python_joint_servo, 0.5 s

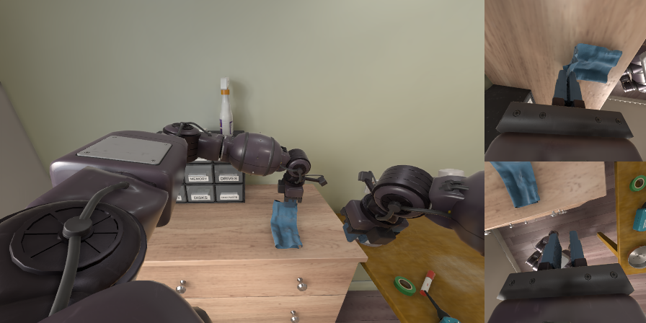R joints 94 28 -82 97 -101 65 48, 541 125 173, 25 28 -93, 71 -71 -2, 18. L joints 69 71 -73 100 -100 78 -3, 600 343 106, 11 10 -99, -74 -66 -15, 2. Torso joints 299. Camera 129 69 498, 61 69 -40, 75 -66 0
right.servo_j([1.645, 0.481, -1.429, 1.700, -1.765, 1.129, 0.835])
right.gripper.move(0.018)
left.servo_j([1.207, 1.235, -1.281, 1.737, -1.738, 1.358, -0.057])
left.gripper.move(0.002)
torso.move(0.299)

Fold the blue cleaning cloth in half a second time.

right.servo_j([1.646, 0.518, -1.421, 1.739, -1.758, 1.136, 0.836])
right.gripper.move(0.058)
left.servo_j([1.204, 1.233, -1.290, 1.769, -1.777, 1.357, -0.015])
left.gripper.move(0.000)
